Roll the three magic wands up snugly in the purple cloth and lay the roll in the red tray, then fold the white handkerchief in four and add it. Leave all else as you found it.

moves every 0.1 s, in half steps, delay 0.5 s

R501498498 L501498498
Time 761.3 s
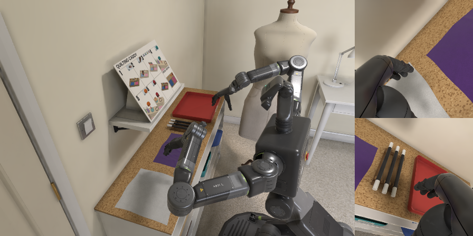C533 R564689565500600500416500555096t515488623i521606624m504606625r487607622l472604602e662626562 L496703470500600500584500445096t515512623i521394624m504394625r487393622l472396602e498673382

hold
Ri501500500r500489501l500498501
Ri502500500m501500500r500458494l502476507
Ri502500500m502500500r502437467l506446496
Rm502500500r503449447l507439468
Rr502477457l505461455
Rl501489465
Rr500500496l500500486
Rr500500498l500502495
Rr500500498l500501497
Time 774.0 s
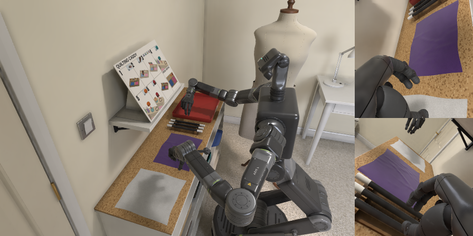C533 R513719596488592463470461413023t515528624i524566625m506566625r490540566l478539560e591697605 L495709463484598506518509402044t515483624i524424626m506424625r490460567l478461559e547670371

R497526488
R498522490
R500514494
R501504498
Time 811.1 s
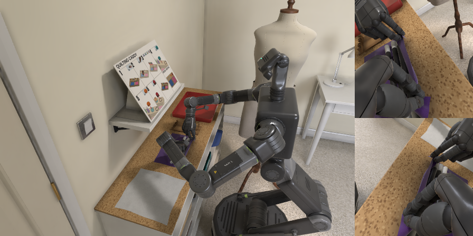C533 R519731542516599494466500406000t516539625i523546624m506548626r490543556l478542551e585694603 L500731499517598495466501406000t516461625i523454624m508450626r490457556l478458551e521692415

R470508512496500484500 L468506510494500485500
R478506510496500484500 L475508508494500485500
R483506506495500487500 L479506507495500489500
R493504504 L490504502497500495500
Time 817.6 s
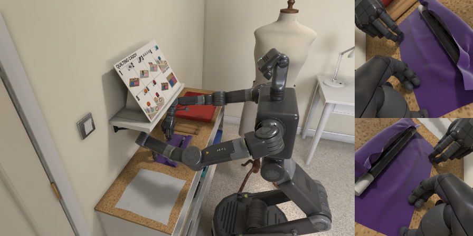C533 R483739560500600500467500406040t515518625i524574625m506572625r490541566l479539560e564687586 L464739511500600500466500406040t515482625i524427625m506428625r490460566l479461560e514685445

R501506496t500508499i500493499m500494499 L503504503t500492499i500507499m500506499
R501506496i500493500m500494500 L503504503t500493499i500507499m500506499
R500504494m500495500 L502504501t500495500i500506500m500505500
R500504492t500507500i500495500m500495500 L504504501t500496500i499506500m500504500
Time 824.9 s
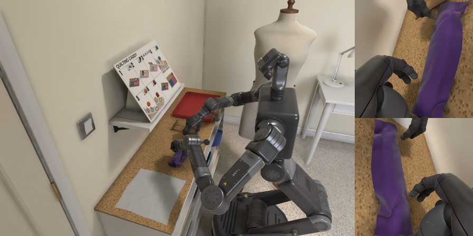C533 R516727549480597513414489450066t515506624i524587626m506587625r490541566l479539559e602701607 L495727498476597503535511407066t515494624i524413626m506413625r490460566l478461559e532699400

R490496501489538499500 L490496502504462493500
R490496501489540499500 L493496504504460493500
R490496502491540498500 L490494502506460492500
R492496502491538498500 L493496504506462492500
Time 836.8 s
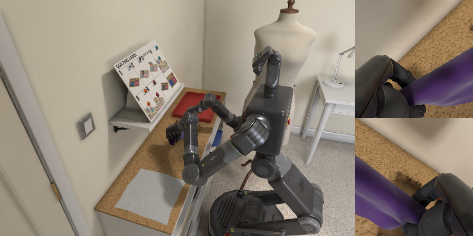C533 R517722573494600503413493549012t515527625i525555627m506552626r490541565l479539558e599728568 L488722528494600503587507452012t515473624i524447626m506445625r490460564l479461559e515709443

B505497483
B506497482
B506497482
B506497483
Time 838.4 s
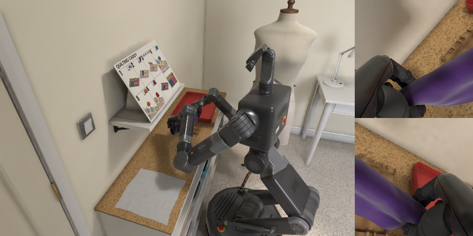C533 R526722593494600504421493561012t515527625i525555627m506552626r490541565l479539558e606728576 L491722553495600505579507439012t515473624i524447626m506445625r490460564l479461559e504709464

B505497486
B506497484
B506497483
B505497483
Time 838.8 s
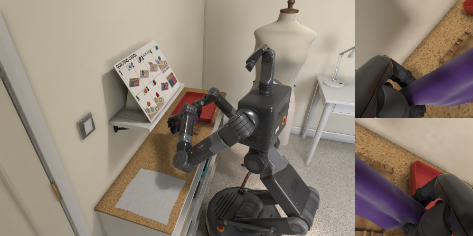C533 R527722595495600504422493562012t515527625i525555627m506552626r490541565l479539558e606728577 L491722555495600505578507438012t515473624i524447626m506445625r490460564l479461559e504709466

B505497483
B505497484
B505498485
B504498488
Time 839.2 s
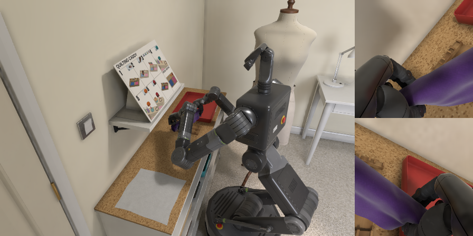C533 R530722601495600505425493566012t515527625i525555627m506552626r490541565l479539558e609728579 L493722563495600505575507434012t515473624i524447626m506445625r490460564l479461559e501709474

B503498490
B502499493
hold
hold
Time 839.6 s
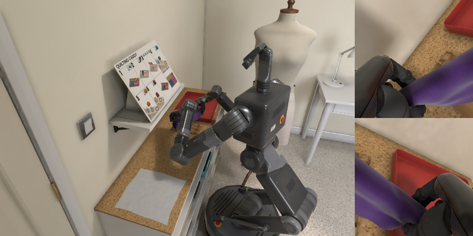C533 R534722606495600505428493569012t515527625i525555627m506552626r490541565l479539558e611728581 L495722570495600505572507431012t515473624i524447626m506445625r490460565l479461559e499709480

hold
hold
hold
R496498526500494500500e511488536 L503498520500496500500
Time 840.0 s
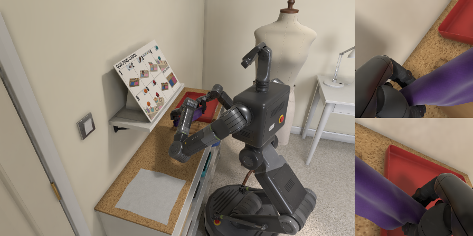C533 R536722609495600505430493571012t515527625i525555627m506552626r490541565l479539558e613728582 L496722574495600505571507429012t515473624i524447626m506445625r490460565l479461559e498709484

R491498554500490500500e523472575 L504498540500490500500
R485498586500484500500e532456601 L506498565500484500500
R482500601500482500500e524456587 L507500577500482500500
R480500608500480502500 L508500582500480500500
R479500606499478502500 L508498581500480502500
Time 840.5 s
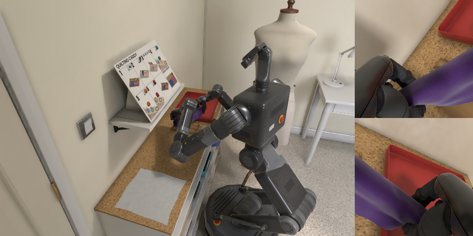C533 R536722609495600505430493571012t515527625i525555627m506552626r490541565l479539558e613728582 L496722574495600505571507430012t515473624i524447626m506445625r490460565l479461559e498709484

R479498604500478502500 L508498581500478502500
R477496605500478502500 L508498582502478501500
R477498605500480502500 L508500582502480500500
R475498605500478502500 L508500582502480500500
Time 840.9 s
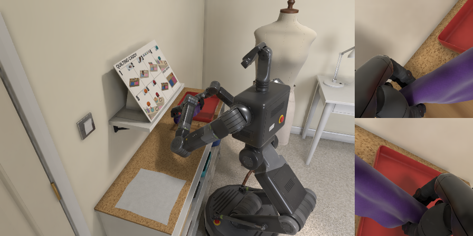C533 R533723624496600505423494564010t515528624i525554626m506552626r490541565l479539558e617721598 L496723585495600504577507436012t515473624i524447626m506445625r490459565l479461559e501709497

R475500603502478501500 L508500582500480502500e539454583
R474498601502480501500 L509500584500480502500e533436580
R476500595502482501500 L507500579502480501500e532426577
R476502584502482501500 L507502570502482500500e536426569
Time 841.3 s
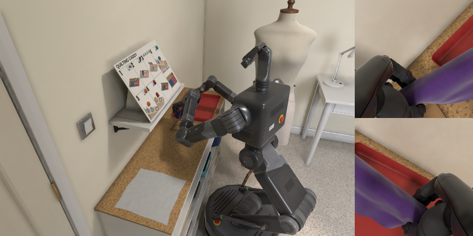C533 R528723645495600503415494552010t515528624i525554626m506552626r490541565l479539558e616713608 L497723601494600503585507448012t515473624i524447626m506445625r490459565l479461559e507706514

R481516565502484500500 L505514554502486500500e537442555
R486532543502490500500 L503532536501490498500e533462539
R494546518501494498500 L502546516e522482521
R497546505501498498500 L503548503501498496500e513492509
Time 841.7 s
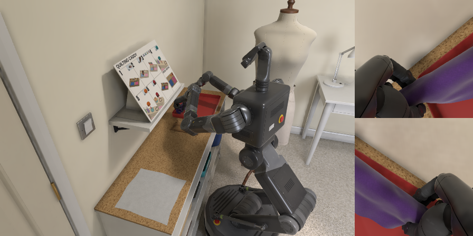C533 R523724666494600502408494540009t515529624i525554626m506552626r490541565l479539559e610701616 L499724618494600502591507460012t515473624i524447626m506445625r490459565l479461559e515697530

R505538495499500496500 L505538495499500496500e505498503
R510528491499500494500 L510528491498500492500e505500503
R516520490498500492500 L515518492498500492500e502500501
R518510489 L518512491
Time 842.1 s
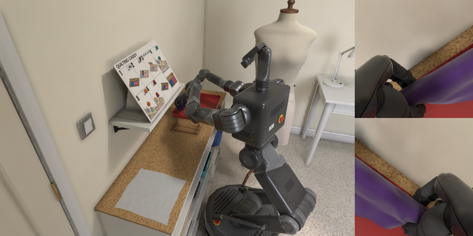C533 R519727680494600501405494531009t515529624i525554626m506552626r490541565l479539559e600686619 L500727630494600502595506470012t515473624i524447626m506445625r490459565l479461559e522685542

R522508488499500496500 L520506489499502496500e495502497
R522502488 L522502488e495500497
R516500492 L516500492e496498499
R509500494 L507502494e500500502
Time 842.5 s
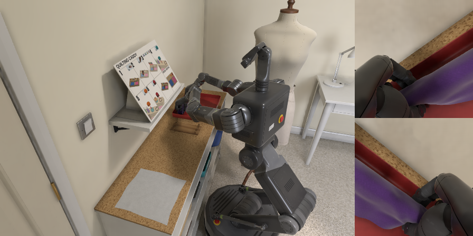C533 R520736681497600500405497530009t515529624i525554626m506552626r490541565l479539559e597684618 L501736631497600501596503471012t515473624i524447626m506445625r490459565l479461559e523684543

hold
hold
R501500496
hold
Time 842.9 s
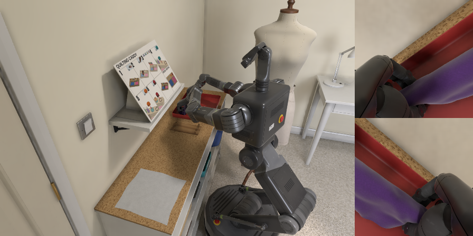C533 R523738680500600500405500530009t515529624i525554626m506552626r490541565l479539559e601689618 L505738630500600500595500470012t515473624i524447626m506445625r490459565l479461559e522685542

hold
hold
hold
hold
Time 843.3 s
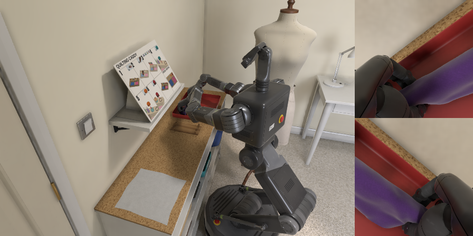C533 R524738679499600500405500530009t515529624i525554626m506552626r490541565l479539559e602690618 L506738629500600500595500470012t515473624i524448625m506445625r490459565l479461559e522685542

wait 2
Rt500502500 Lt500498500i500502500m500499501
Rt500497500i500505501m501508501 Lt500503501i501493502m500492502
Rt500486501i501520502m501517501r500500501l500500501 L501500496t500512501i503480502m500481502r500500501l500500501
Rt500480500i501531500m500528500 Lt500518500i501472501m500477500e499494502
R501500498t500483499i501532499 Li500470499m500475499
Rt500490499i500522497m499518499 Li499480498m500483498
Ri498514496 Li498482496m500492499
Ri498503499m500508500 Li498488497
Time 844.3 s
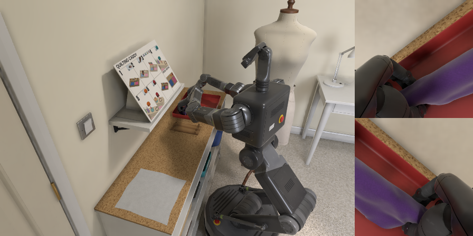C533 R525738679500600500405500530014t515527625i524555626m506556626r490541565l479539559e602690618 L506738629500600500595500470017t515475625i524446626m506441626r490459565l479461559e522685542

Ri499498501m500506500 Li499496499
Ri500495502 Lt500501500i500504502m500500501
Rm501503500 Li501507502
Lt500501499
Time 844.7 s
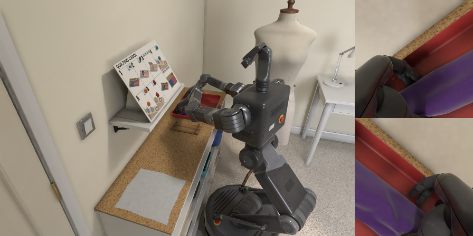C533 R525738679500600500405500530062t515508624i525588625m506582625r490541566l478539559e602690618 L506738629500600500595500470062t514492625i524415625m506414625r490459566l478461560e522684542

Lt501497500m500502500e501492504
Lt501492500i500504500m500504500r500500498l501500498
R501496496m500500501 L501498498t501500500i500501500m500501500r500500501l501500500
Rm500499501 Lt500502500r500500501e497490505
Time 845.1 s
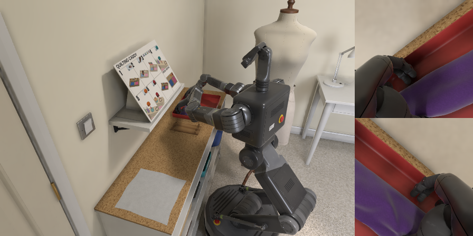C533 R525738679500600500405500530066t515507624i524588625m506588625r490541566l478539559e602690618 L506738629500600500595500470066t515493625i523410625m506413625r490459566l478461560e521684542

Lt500504500m500499500l500500501
R501496498m500498500 Li500499500
L501496498e499490502
R503496497m499498500 Lm500499500e499486502
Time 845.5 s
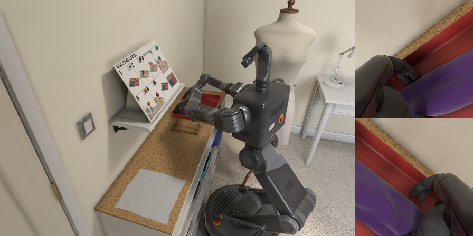C533 R525738679500600500405500530066t515507624i524587626m507589625r490541566l478539559e602690618 L506738629500600500595500470059t515489625i524415625m506415625r490459565l479461559e521683542

hold
Rm500499500 L501496496
R501492496 L501494496
R501478496500500502500 L501480496500500502500
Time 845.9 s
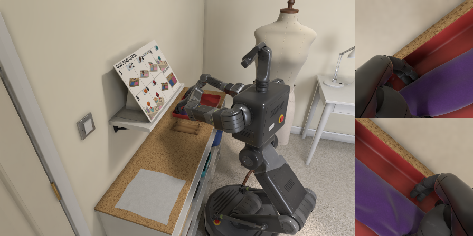C533 R525738679500600500405500530066t515507624i524587626m507588626r490541566l478539559e602691618 L506738629500600500595500470064t515493625i524414625m506414625r490459566l479461560e520681542

R501464498501500504500 L499466496501500504500
R501448498503500505500 L501450496503500505500e486476501
R499442490503500505500 L498444492503500505500
R492448469501502506500 L489448474504502507500
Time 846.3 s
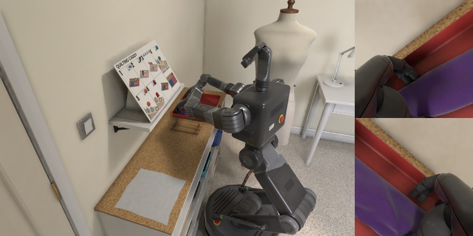C533 R525738679500600500405500530065t515507624i524587626m506586626r490541566l478539559e603691618 L507738629500600500595500470065t515493625i524414625m506413625r490459566l479461560e520680543

R484462444501506506500 L478458452501504506500
R474478420501508506500 L463476429501506506500
R468488407501508506500 L454486417501508504500
R469498401499508504500 L452496407499510504500e421504417
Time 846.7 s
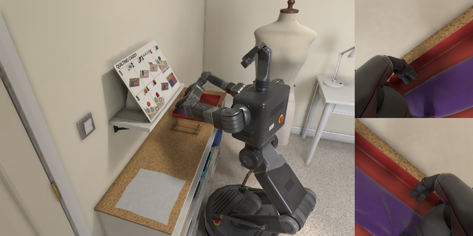C533 R525731679497600501405497530065t515507624i524587626m507586626r490541566l478539559e604691619 L506731629497600501595503470065t515493625i524414625m506413625r490459566l479461560e518677542

R472498398501512504500 L452498407499512502500e428508411
R480498396501516504500 L454498406500514502500
R486500388501520504500 L451500403501520504500
R496500386501526504500e508544459 L448498400501526504500
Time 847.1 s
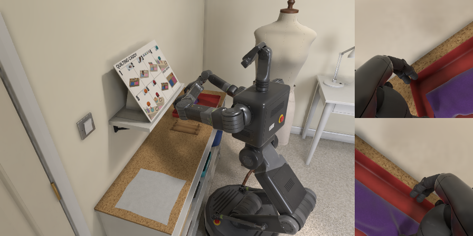C533 R522724668493600503406493534065t515507624i524587626m507586626r490541566l478539559e608697617 L501724619493600503594508467065t515493625i524414625m506413625r490459566l479461560e507675535

R505500381502530501500e513536468 L447502396501532504500
R513500381502536501500e515526478 L446502394502536501500
R519500386500536502500e508518482 L452502401502538501500
R516500409500530502500e501508489 L462502421500530502500
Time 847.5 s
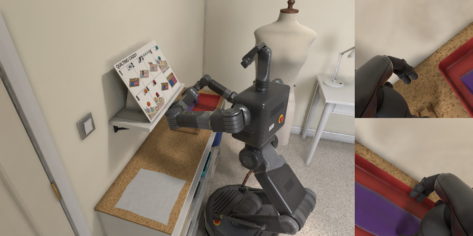C533 R516724645490599504411489544065t515507624i524587626m507586626r490541566l478539559e609710607 L490724599490599505590511457065t515493625i524414625m506413625r490459566l479461560e489678511

R514502433500522500500e493506489 L473502443500522502500
R508502465500512500500 L487500472500512500500
hold
hold
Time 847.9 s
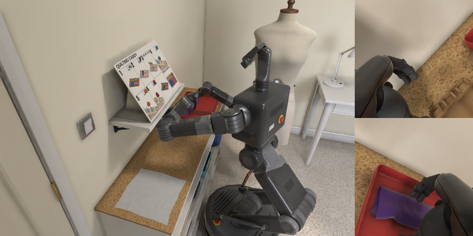C533 R518724625489599508421487560065t515507624i524587626m507586626r490541566l478539559e612716603 L481724581490599508579513440065t515493625i524414625m506413625r490459566l479461560e482676490

hold
hold
hold
hold
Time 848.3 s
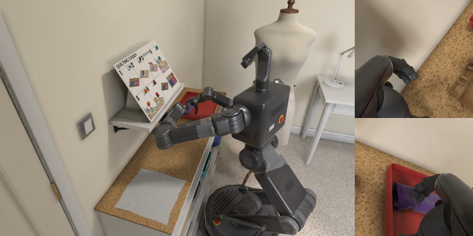C533 R520725613489599510430485570065t515507624i524587626m507586626r490541566l478539559e612718600 L476725571490599510570514430065t515493625i524414625m506413625r490459566l479461560e479674472

B498505503
B494513509
B488522516
B483531523
B478540530
B475547535
